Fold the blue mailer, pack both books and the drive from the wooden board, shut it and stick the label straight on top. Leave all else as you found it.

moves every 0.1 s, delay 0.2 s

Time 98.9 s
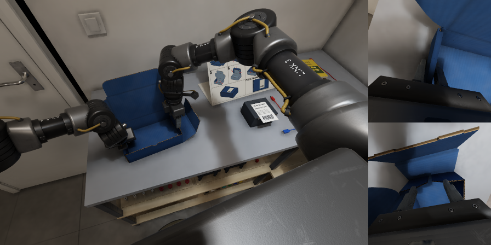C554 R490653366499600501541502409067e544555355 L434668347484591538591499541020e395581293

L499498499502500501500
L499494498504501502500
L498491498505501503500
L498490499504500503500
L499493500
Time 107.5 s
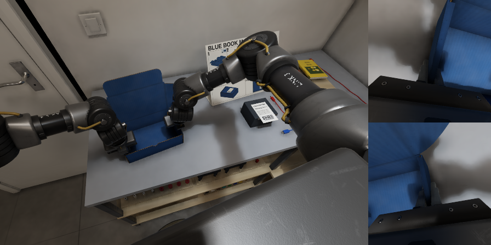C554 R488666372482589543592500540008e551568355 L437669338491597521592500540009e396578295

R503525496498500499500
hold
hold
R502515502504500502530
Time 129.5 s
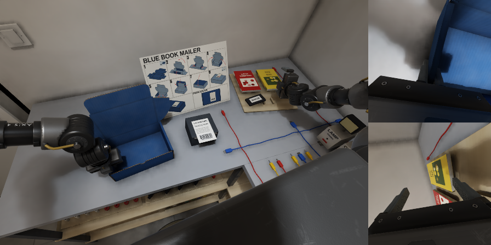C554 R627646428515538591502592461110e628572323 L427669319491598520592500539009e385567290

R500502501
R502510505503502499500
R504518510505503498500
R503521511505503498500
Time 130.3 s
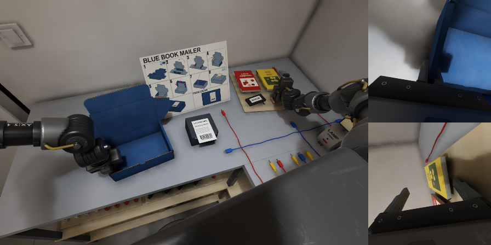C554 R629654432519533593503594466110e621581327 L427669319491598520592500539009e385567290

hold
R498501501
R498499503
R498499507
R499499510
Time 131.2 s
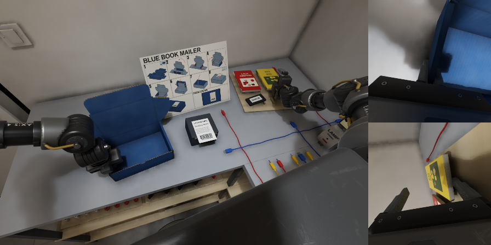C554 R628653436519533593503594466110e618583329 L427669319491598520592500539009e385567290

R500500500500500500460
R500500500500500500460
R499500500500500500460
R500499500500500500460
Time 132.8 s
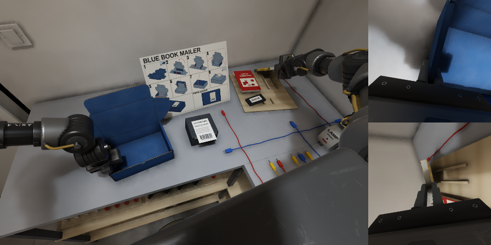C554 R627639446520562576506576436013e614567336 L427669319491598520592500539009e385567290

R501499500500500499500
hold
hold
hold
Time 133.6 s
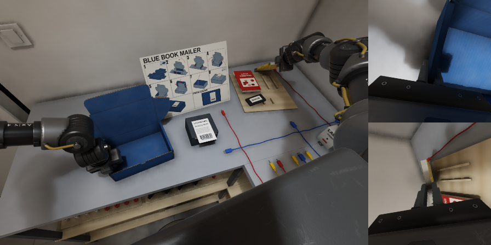C554 R627635449520568570506570429013e607564342 L427669319491598520592500539009e385567290

R494444468481497498500
R482451461483494498500
R468467455488489498500
R458479452493485498500
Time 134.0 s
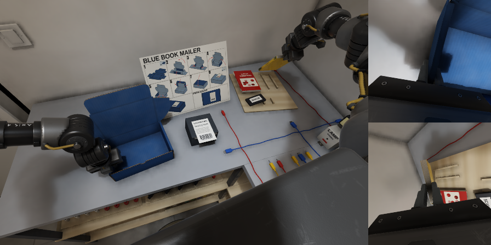C554 R626619440520581555509555417013e609552341 L427669319491598520592500539009e385567290

R449485447496482499500
R444485445496481499500
R442485443496480498500
R440484442496480498500e515492483
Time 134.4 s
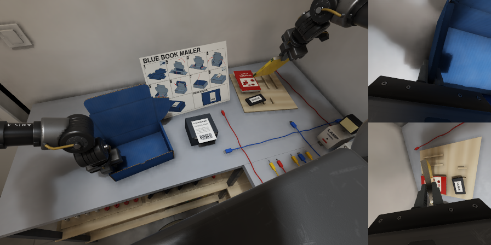C554 R609611421513585551527547416013e621543331 L427669319491598520592500540009e384567290

R441485441496480499500e509490488
R441485441495480499500e503489494
R439488443496478499500e498490499
R436490448498475499500
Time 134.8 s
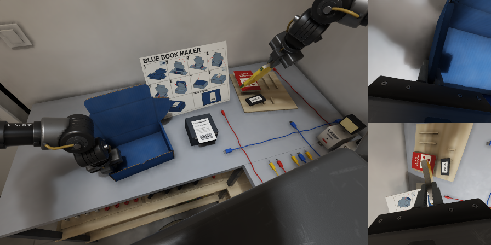C554 R587605398502587549549542423013e628540324 L427669319491598520592500540009e385567290

R432494453500470499500
R428497456501465499500
R426499459502462500500e484491514
R425500460503461501500e479491517
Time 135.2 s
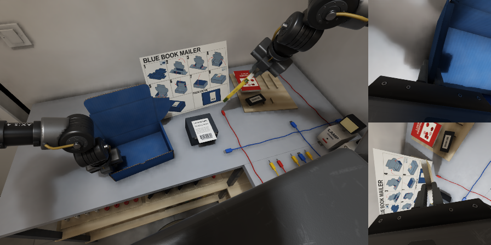C554 R565601381489588546570539441013e627536324 L427669319491598520592500540009e385566290

R425500460503461501500e475493521
R425501459503461501500
R425501459503461501500
R426501459503461501500
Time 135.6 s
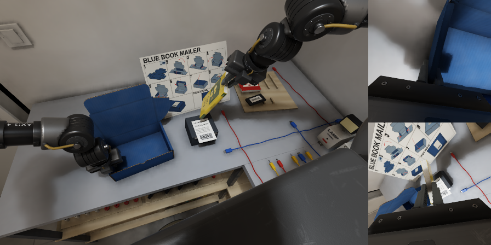C554 R533601364466587536591540490013e618533331 L427669319491598520592500540009e385567290

R426504461503467502500e446496529
R427509464502476503500e438497529
R428515469500487504500e430501527
R429519472498494504500
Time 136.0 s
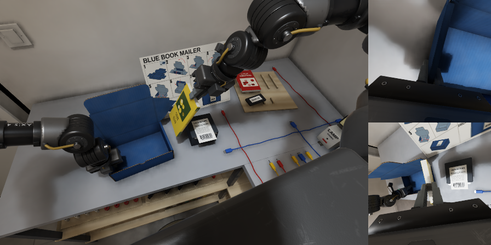C554 R505602349451585520585541534013e601532342 L427669319491598520592500540009e385567290

R434524475497498506500
R441530477497499507500
R455539482495499510500
R466548486493498512500
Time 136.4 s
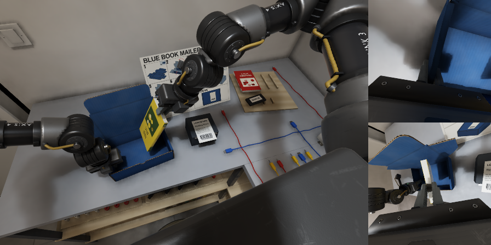C554 R481609340446583515580545540013e574534352 L427669319491598520592500540009e385566290

R479549490492498513500e512571501
R487545493492499514500e522567495
R492538496492499514500
R495536497492499513521
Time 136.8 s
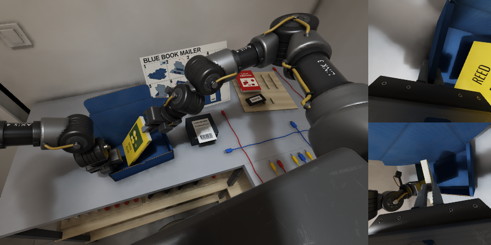C554 R466628334433574506571561536013e567557355 L427669319491598520592500539009e385567290

R496530499494497510500
R497525498497495505540
R495522497498493497527
R493522495498492490530
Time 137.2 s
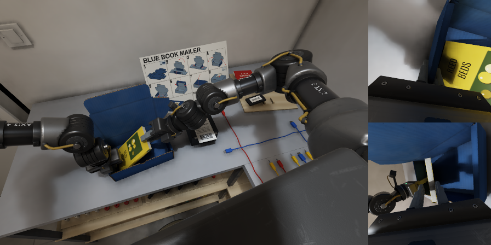C554 R464641333423564497560574532035e576577351 L427669319491598520592500539009e385566290

R493523497498492483500
R495526498498493479507
R499528500501496478500e449483505
R503531500504499479500e451489501
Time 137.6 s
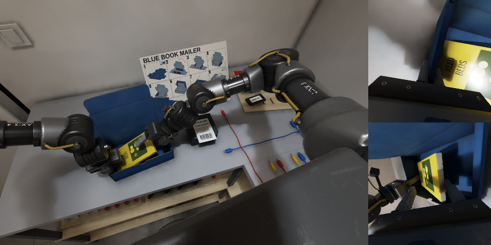C554 R462650332434575489567564537076e568578352 L427669319491598520592501540009e385567290

R505531502507501481500e455494498
R506530502508502482500e458498496
R506522503508503483500e460495495
R507513504507502484500e461490494
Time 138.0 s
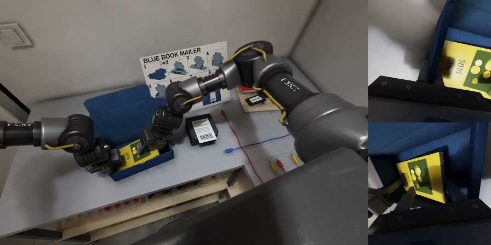C554 R463662333457590492581542540076e550573353 L427669319491598520592500540009e385567290

R506490504506502488500e472480497
R505466503504501494500e490470502
R505448503e503462505
R507445504502500500494e510459506
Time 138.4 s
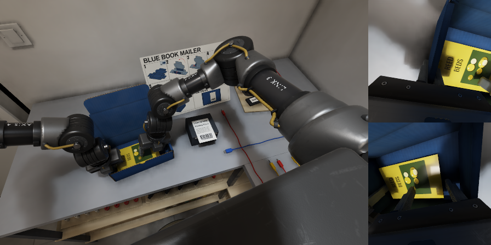C554 R466663334474597501588523541076e536570352 L427669319491598520592500540009e385566290

R521457515501506499500e521465506
R539473530501515497500e536474507 Le500500500
R556487543500522496500e549484507
R561493546500523496500e553490505
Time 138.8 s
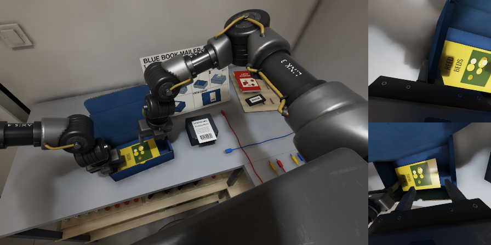C554 R471645338475597505591521537070e539555354 L428669319491598520592500540009e385567291

R563495547501524496500e553491502
R564497545501524495500e550491499
R564500543501524495500
R564499543501523496500
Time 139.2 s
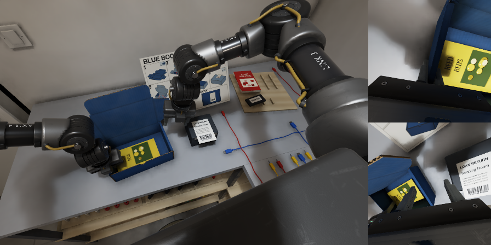C554 R495642355483598512598516506070e559550355 L427669319491598520592500539009e385567290

R565501542501523496500
R566501542501524495500
R567501541501525495500e535497491
R567501539501524495500e531497491
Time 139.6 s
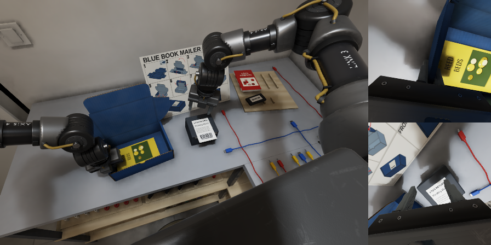C554 R520641372493598517596511475070e578548353 L427668319491598520592500539009e385566290

R568501537501524495500e528499491
R568501536501524495500e523501492
R568502535501525496500e519504493
R569501535501525496500e513502495
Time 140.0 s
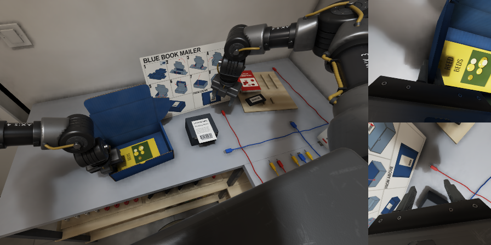C554 R547642387506598518583505445070e591548350 L427669319491598520592500539009e385566290

R569503533501525495500
R569503533501526495500
R567506530501526495500
R564509529501525495500
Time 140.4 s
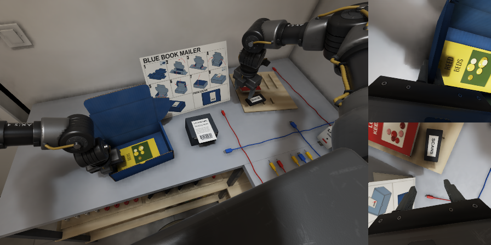C554 R574643400517598515560502420070e597549347 L427669319491598520592500540009e385567290

R547519521501518496500
R524529512
R507527504
R500514502501500499500
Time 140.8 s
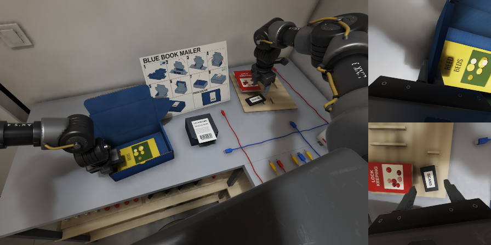C554 R597648410525596509534500406070e592556349 L427669319491598520592500539009e385567290

hold
R498500500
hold
R500505500
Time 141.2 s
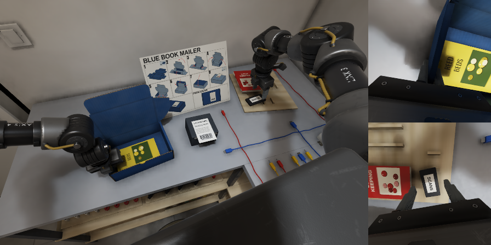C554 R597653411526596509533500406070e590561350 L427669319491598520592500540009e385567290

R499520501500501500500
R499533501
R499533500
R499524500500501500500
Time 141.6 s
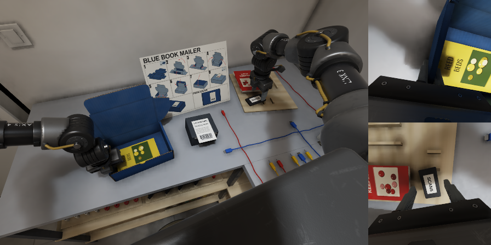C554 R597658411526596509532500405070e589563350 L427669319491598520592500540009e385567291

R500511500
hold
hold
R500500500500500500460
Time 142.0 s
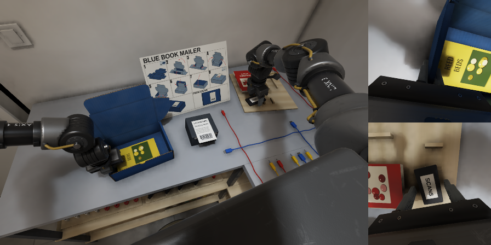C554 R597666411526596509531500405070e583571351 L427669319491598520592500540009e385567290

R500500500500500500460
R500500500500500500460
R500500500500500500460
R500500500500500500490
R499500500500500500490
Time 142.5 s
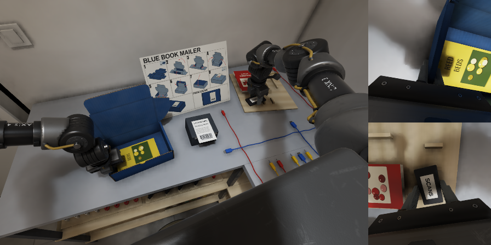C554 R597666411526596509531500405052e584571351 L427669319491598520592500540009e385567290

R499496500500500500490
R500485500
R500473500
R500467500
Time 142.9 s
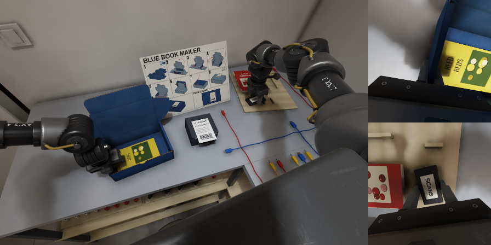C554 R597666411526596509531500405051e584571351 L427669319491598520592500540009e385567290

R500470500
R500482500
hold
hold
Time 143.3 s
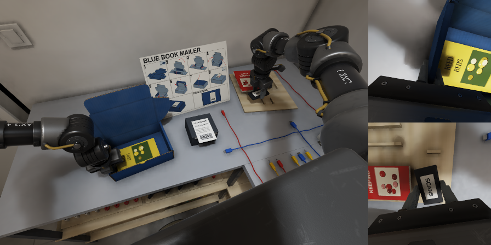C554 R597654411526596509531500405051e588563351 L427669319491598520592500539009e385567290

hold
R484494487501494503500
R468487474503488506500
R457480464505484508500
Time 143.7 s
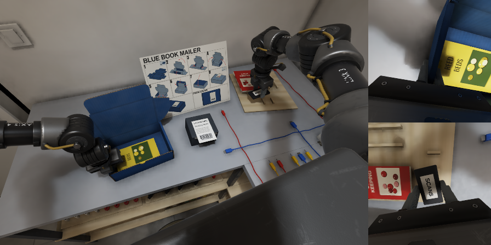C554 R597654411526596509532500405051e589562350 L427669319491598520592500539009e385567290

R451478458505483510500e543481478 Le500501500
R444479455504481510500
R439481454503478509500
R436486456501475506500
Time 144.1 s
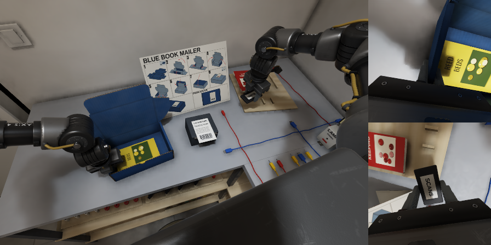C554 R582648399515597518548509413051e606554343 L427669319491598520592500539009e385567291

R432492459500473501500e483494510
R428498461499471498500e463494521
R426500462499469496500
R426500462498469496500
